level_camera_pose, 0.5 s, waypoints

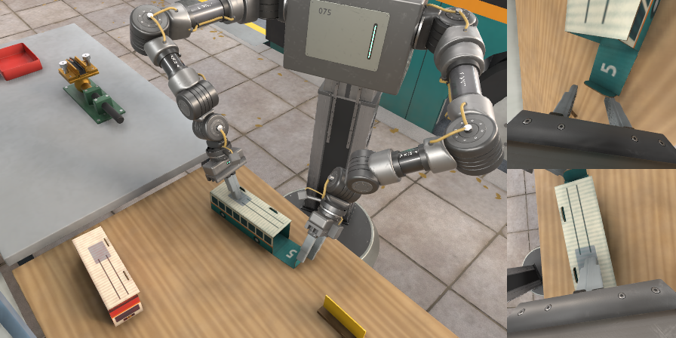R -44 851 796, 31 90 -30, -68 -1 -73, 0. L 141 902 629, -44 76 -48, 52 65 56, 51. Base. Camera 1741, 0 69 73, 100 0 0
R489713449531590470432499427000 L535726407456576452552565556051 B500500500

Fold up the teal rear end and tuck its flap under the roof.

R489715449531591471432500427000 L532717412449576460554565554051
